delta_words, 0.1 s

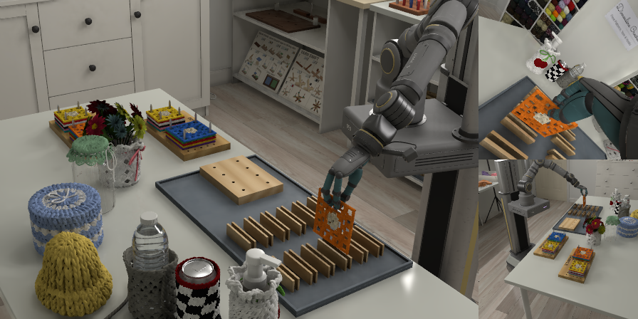R 205 684 1166, -17 98 -11, -83 -20 -53, 2, tips 13 31 105, 18 45 106, 3 46 105. Base. Camera 828, 1 45 89, 100 -1 0

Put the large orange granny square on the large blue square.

R left 36 up 41 away 43 tipaway 1 cw 4 tipright 6 close 2t501508498i499495498m500498499 B500500500
